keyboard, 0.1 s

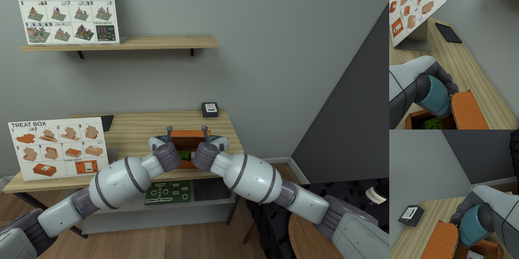R 84 550 574, -31 50 81, 95 22 23, 0, tips 21 46 153, 29 64 154, 5 67 154. L -140 552 573, 31 50 81, 95 -22 -23, 0, tips 22 -46 153, 31 -64 154, 6 -67 154. Base. Camera 705, 0 65 76, 100 0 0

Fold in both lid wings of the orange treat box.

R> f3 s3 i2 L> f3 s3 i2
